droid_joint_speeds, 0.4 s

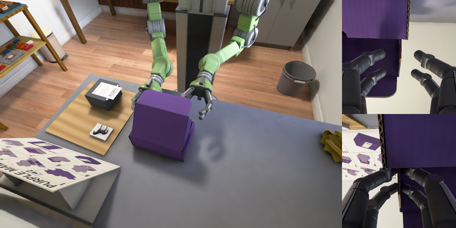R joints -26 -33 37 90 -61 -34 -11, 567 -93 117, 99 -4 -12, 4 100 0, 0, tips 19 -6 146, 18 6 146, -18 6 146, -18 -6 146. L joints -26 -28 6 120 -50 -32 -24, 506 103 123, 99 -4 -13, 4 100 0, 46, tips 19 32 147, 18 -30 147, -18 -31 147, -18 30 147. Torso joints 663. Base. Camera 896 163 645, -55 -21 -81, -30 95 -4

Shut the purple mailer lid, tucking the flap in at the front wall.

[0.00, 0.00, 0.00, 0.00, 0.00, 0.00, 0.00, 1.00, 0.000, 0.000, 0.000, 0.000, 0.000, 0.000, 0.000, 0.000, 0.000, 0.000, 0.000, 0.000, -0.06, -0.27, 0.69, 0.53, 1.78, -1.62, -0.22, 0.49, 0.000, 0.007, 0.000, 0.000, -0.007, 0.000, 0.000, -0.006, 0.000, 0.000, 0.008, 0.000, 0.000, 0.000, 0.000, 0.000]
